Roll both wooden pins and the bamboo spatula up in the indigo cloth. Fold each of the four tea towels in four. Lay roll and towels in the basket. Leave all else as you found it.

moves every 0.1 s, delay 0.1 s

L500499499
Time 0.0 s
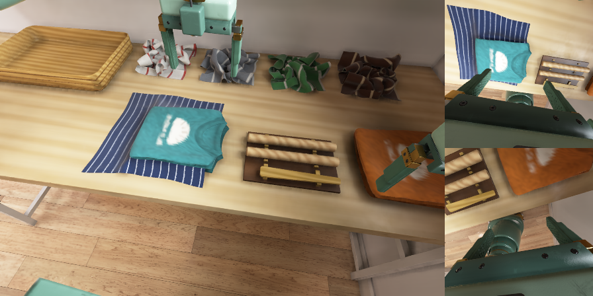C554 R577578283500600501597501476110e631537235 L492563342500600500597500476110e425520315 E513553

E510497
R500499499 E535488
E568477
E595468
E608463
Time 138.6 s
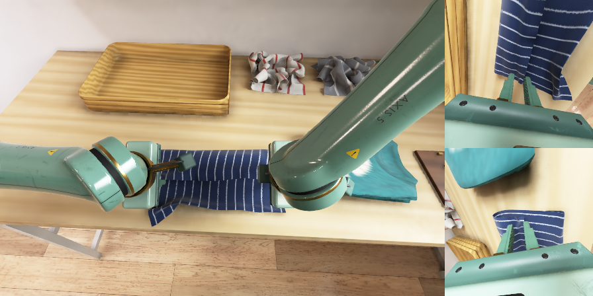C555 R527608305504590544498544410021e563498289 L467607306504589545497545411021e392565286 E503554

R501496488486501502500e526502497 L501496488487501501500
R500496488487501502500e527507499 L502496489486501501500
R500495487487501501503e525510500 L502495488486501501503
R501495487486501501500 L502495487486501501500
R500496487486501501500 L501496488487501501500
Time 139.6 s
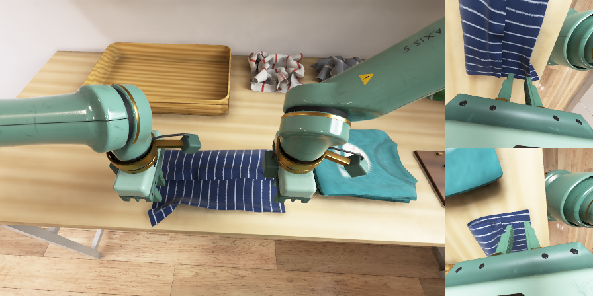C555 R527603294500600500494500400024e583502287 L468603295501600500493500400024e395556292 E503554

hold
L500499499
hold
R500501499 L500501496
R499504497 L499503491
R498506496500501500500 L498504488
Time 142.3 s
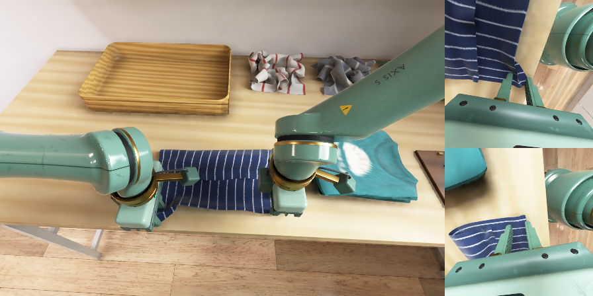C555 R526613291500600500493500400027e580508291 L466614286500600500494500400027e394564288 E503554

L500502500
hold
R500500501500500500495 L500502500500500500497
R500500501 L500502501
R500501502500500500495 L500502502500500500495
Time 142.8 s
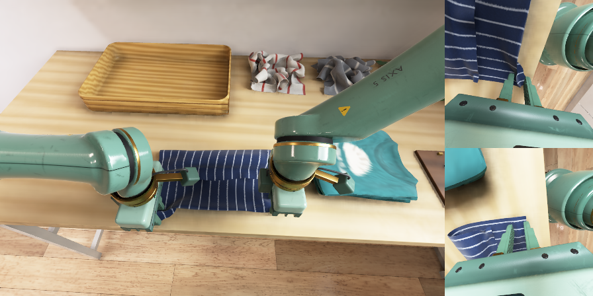C555 R527613291500600500493500400022e580509291 L466614286500600500494500400021e394564288 E503554

R500502502 L500502503
R500502502500500500495 L500502503500500500495
R500502502
R500502502500500500494 L500501502500500500494
R500502503500500500494 L500502504500500500494
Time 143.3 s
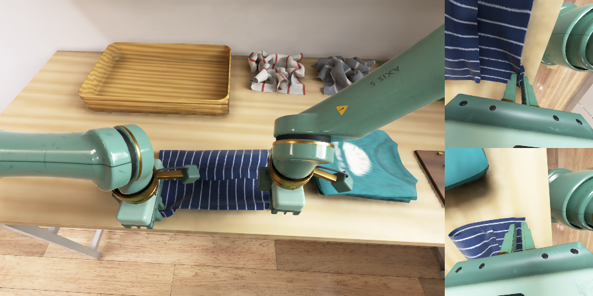C555 R527614292500600500493500400003e580509292 L466614287500600500494500400002e394564288 E503554

R501502503 L500502504500500500495
R501502503500500500495
L500502502
hold
hold
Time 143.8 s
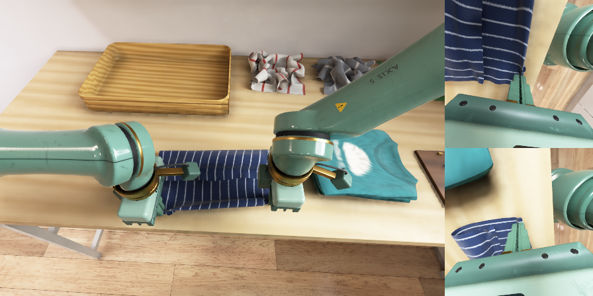C555 R527614294500600500493500400002e580509292 L467614288500600500494500400002e394564288 E503554

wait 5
R501499500 L499498504
R501495500e506503499 L499494507
R500492499499500500500e510501498 L500491508
R501490499e509499497 L501490507
R500490499e507496497 L501489507499500500500
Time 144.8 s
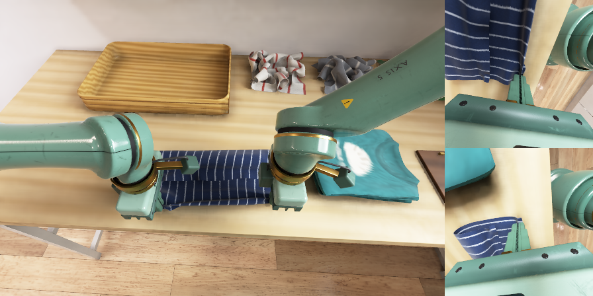C555 R527611293500600499493499400002e582509291 L466611290500600500494500400002e394561288 E503554

R500491499499500500500 L500489507
R500490501498500500500 L500489507498500501500
R500489502497500500500 L500489506498500501500
R500488504497500500500 L500489506497500500500
R500487506497500500500 L500488506497500500500
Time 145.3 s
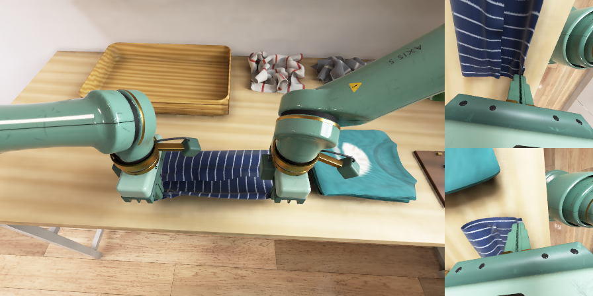C555 R527607294500600496493496400002e585508289 L467606295499600497494497400002e395557291 E503554

R501487508497500500500 L500487506497500500500
R501488509497500500500 L501488506497500500500
R500493505 L501493504
hold
hold
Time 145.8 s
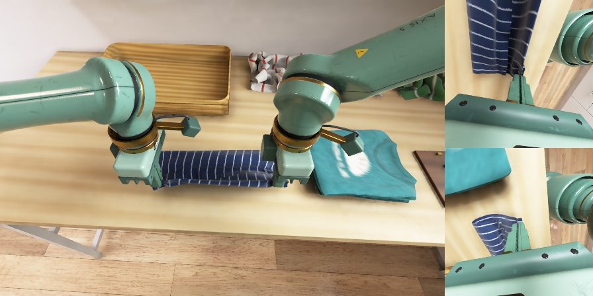C555 R527601298500600491493491401002e587506288 L467600298499600492494492401002e395553293 E503554

hold
hold
R501497503499500500500 L500495503499500500500
R501495507498500501500 L500491507497500500500
R500495509497500501500 L500491508497500500500
R500496509497500500500 L501492508497500500500
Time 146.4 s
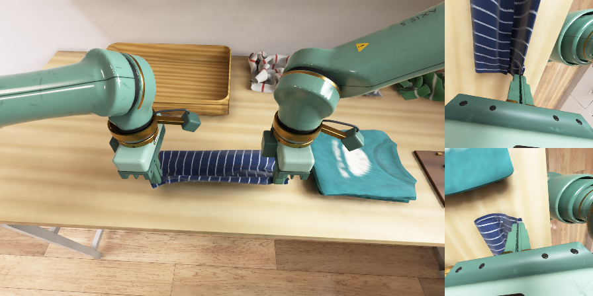C555 R527600300499599490493490401002e587507288 L467598300499599490494490401002e396551294 E503554

R500496508498500500500 L501492509497500500500
R501496508498500500500 L500493509498500500500
R501497508497500500500 L500494509498500500500
R500498509497500500500 L500495509497500500500
R500498509498500500500 L500496509497500500500
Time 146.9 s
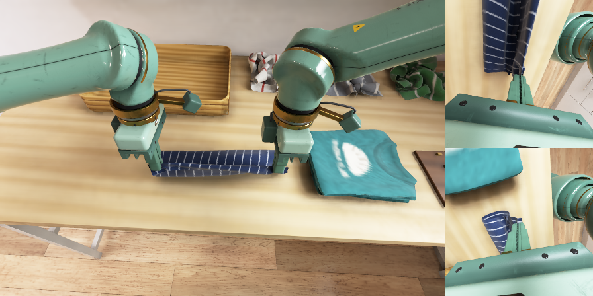C555 R528598305499599485494485401002e587508288 L468594305499599485494485401002e398548295 E503554

R501498509498500500500 L501497509498500500500
R501498508497500500500 L501498510498501500500e505502504
R500499509497500500500 L500498510497500500500e506502504
R500500509497500500500 L500500510497500501500
R500500509497500500500 L500500510497500501500
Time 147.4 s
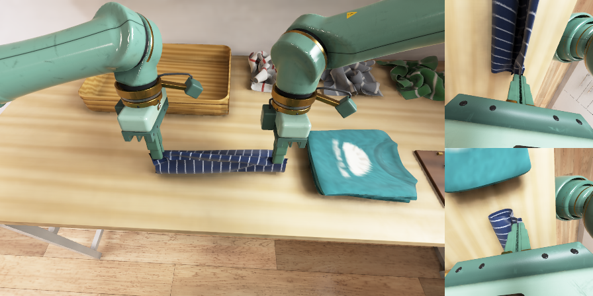C555 R528597310498598479494479402002e585509290 L468592310499598479493479402002e400547297 E503554

R501501509497500500500 L501502511497500500500
R501502510497500500500 L501503512497500500500
R501502510497500501500 L500504512497500500500
R501503509496500501500 L500504512497500500500
R500503509496500500500 L501504511496500500500
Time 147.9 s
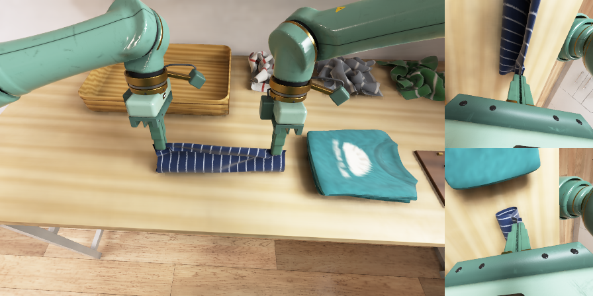C555 R528598315498596473494473404002e583512292 L468594317498596473493473404002e404548299 E503554

R500503509497500500500 L501505511496500500500
R501504509497500500500 L500505510497500500500
R501504508497500500500 L500505508497500500500
R500504507497500500500 L500506508497500501500
R500504507497500500500 L500507507497500501500
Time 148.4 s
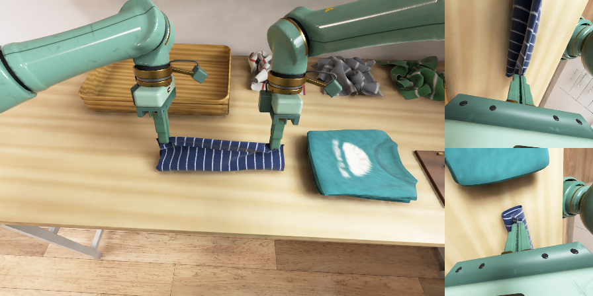C555 R529600320497594467494467406002e579517294 L469597323498594466493466406002e409549301 E503554

R501505507497500500500 L501508506497500500500
R500505506497500500500 L501508506497500500500
R500505506497500500500 L500509506498500500500
R500506506497500500500 L500510505498500500500
R500507505497500500500 L500511505497500500500
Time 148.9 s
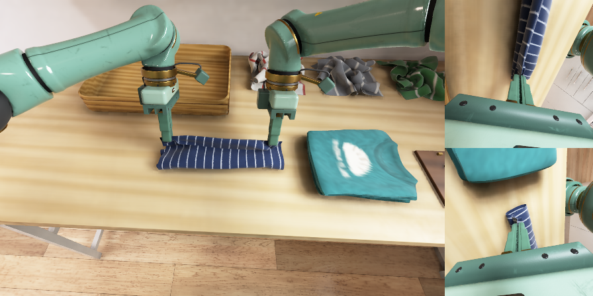C555 R529603324497592461494461408002e574522296 L469601327497592460494460408002e414551302 E503554

R501508505497500500500 L500511505497500500500
R500507505497500500500 L501512503497500500500
R500507504498500500500e496514503 L500511502497500501500
R500504502499500500500 L500507501
L500502500500500500500
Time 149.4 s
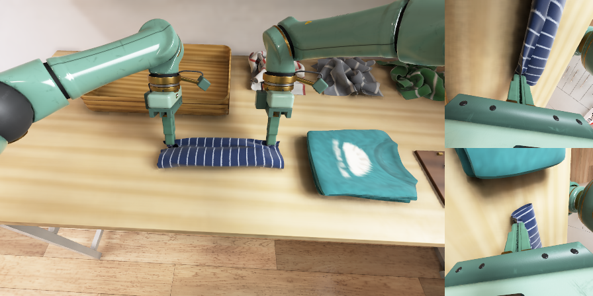C555 R529607327497590456494456411002e570528298 L469608330497589455494455411002e419554303 E503554

hold
hold
R500500499
hold
hold
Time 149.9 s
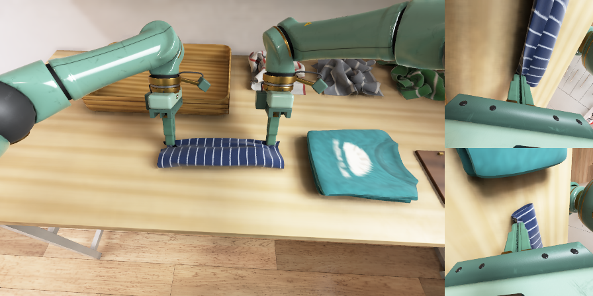C555 R529607327497589455494455411002e570528298 L469608330497589455494455411002e419555303 E503554

hold
hold
hold
hold
hold
